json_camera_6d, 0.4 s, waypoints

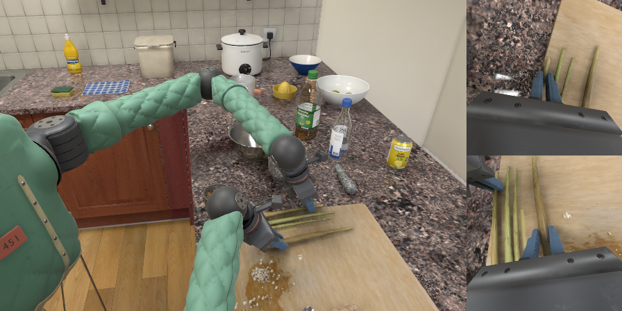R 118 217 881, 64 51 58, 32 51 -80, 19. L 219 145 994, 39 73 56, 21 53 -82, 8. Camera 712, -1 -84 -54
{"right": {"position": [0.118, 0.217, 0.881], "rotation": [0.703, -0.693, -0.161, 0.318, 0.508, -0.800], "gripper": 0.019}, "left": {"position": [0.219, 0.145, 0.994], "rotation": [0.896, -0.441, -0.051, 0.212, 0.525, -0.824], "gripper": 0.008}}

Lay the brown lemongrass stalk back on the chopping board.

{"right": {"position": [0.118, 0.217, 0.881], "rotation": [0.703, -0.693, -0.161, 0.318, 0.508, -0.800], "gripper": 0.038}, "left": {"position": [0.219, 0.144, 0.994], "rotation": [0.896, -0.441, -0.050, 0.212, 0.525, -0.825], "gripper": 0.012}}
